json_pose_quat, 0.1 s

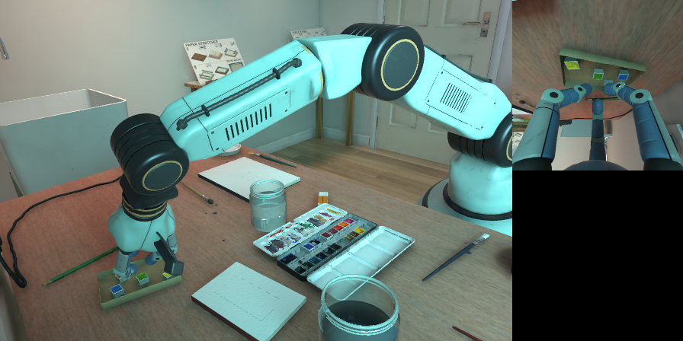R 635 -287 51, 2 -50 -86, 87 -41 26, 20, tips 0 -18 146, 16 9 146, -16 9 147. Base. Camera 784 232 409, -57 -72 -39, -76 65 -7
{"arm": {"position": [0.635, -0.287, 0.051], "rotation": [0.229, 0.831, 0.492, -0.124], "gripper": 0.020, "thumb": [0.000, -0.018, 0.146], "index": [0.016, 0.009, 0.146], "middle": [-0.016, 0.009, 0.147]}, "base": [0.000, 0.000, 0.000]}

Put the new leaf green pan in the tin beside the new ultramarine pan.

{"arm": {"position": [0.636, -0.286, 0.051], "rotation": [0.228, 0.830, 0.492, -0.126], "gripper": 0.021, "thumb": [0.000, -0.018, 0.147], "index": [0.015, 0.009, 0.146], "middle": [-0.016, 0.009, 0.146]}}
